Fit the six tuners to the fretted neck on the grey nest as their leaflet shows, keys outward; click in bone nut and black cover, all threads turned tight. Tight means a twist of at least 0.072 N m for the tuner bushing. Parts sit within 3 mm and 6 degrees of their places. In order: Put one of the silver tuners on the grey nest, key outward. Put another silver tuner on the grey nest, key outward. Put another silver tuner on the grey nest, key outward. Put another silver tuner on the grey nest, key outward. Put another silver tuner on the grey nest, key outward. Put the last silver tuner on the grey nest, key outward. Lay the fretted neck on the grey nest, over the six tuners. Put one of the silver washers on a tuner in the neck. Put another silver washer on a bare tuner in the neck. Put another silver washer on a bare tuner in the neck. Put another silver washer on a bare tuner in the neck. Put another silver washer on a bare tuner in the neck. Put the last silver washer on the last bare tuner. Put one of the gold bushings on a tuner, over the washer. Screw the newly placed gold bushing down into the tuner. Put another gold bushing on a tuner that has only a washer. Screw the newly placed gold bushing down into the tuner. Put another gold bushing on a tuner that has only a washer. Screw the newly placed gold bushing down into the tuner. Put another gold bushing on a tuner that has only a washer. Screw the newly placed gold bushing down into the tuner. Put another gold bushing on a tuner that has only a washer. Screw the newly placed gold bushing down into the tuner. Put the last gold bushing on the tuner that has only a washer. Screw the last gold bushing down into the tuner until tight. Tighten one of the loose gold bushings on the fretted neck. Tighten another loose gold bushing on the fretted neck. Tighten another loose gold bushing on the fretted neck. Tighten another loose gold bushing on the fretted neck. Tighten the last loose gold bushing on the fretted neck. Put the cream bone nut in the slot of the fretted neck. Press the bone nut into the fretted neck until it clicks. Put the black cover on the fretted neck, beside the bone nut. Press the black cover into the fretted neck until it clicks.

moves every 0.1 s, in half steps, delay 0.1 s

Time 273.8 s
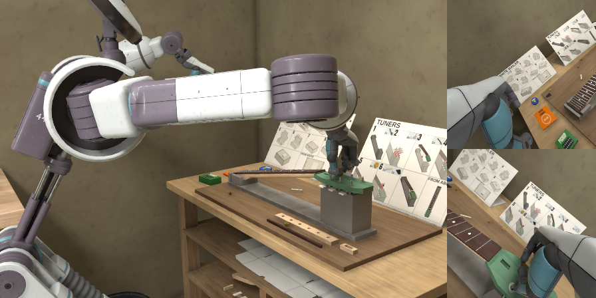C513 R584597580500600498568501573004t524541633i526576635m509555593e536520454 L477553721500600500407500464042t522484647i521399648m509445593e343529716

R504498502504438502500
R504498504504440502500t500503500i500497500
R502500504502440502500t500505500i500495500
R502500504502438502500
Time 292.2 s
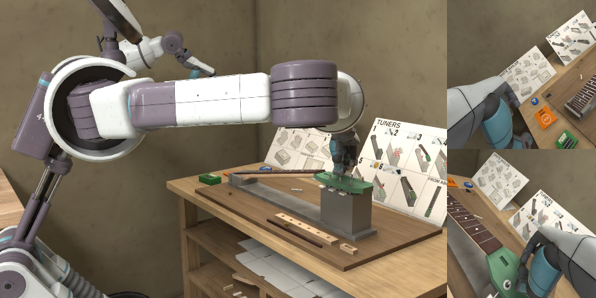C513 R585597580499600500564500577000t524543633i527571636m509554586e535522452 L478553721500600500407500464042t522484647i521399648m509445593e343529716

R498502500498572498500t501506497m500500496
R496502500498580498500e522490550
R494502499498590498500t500507497i501492496m500501497
R494502501498598498500e533496581
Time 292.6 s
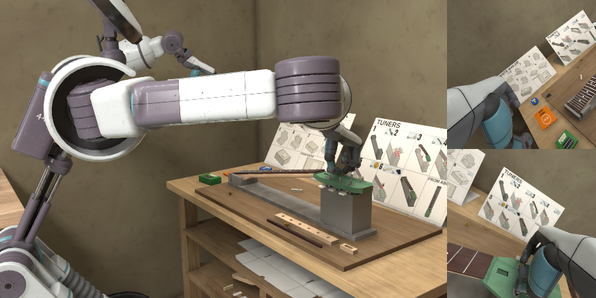C513 R584597579499600501595501531000t524543633i527571636m509554582e537521457 L478552721500600500407500464042t522484647i521399648m509445593e343529716

R494502501496600498500
R494502501496602498500m500501498e534500612
R496502504496588498500t501504498i501495497m500500499
R496502504494552499500t500501500i500499500m500500501
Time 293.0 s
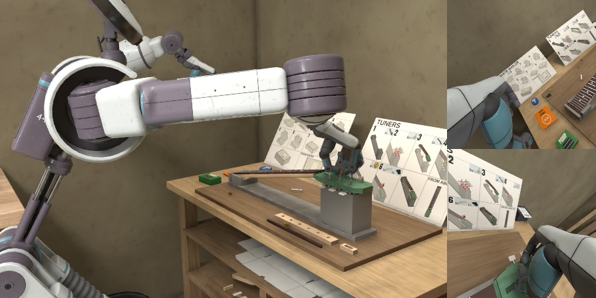C513 R584597579500600502592501460000t524543633i527571636m509556579e544521474 L478552721500600500407500464042t522484647i521399648m509445593e343529716

Rt500499500i500501500
hold
Rt500498500i500501500
Rt500498500i500501500
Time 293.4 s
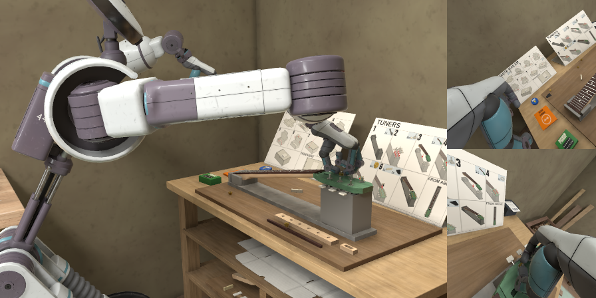C513 R583597579500600500585500447001t524543633i527572636m509556581e546522482 L478552721500600500407500464042t522484647i521399648m509445593e343529716

R500500500500502500500t500497500i499503500
R500500500t500498500i499503500
R500500500500500500500t500499500
R500500500500484500500t500501500i500502499m500499505
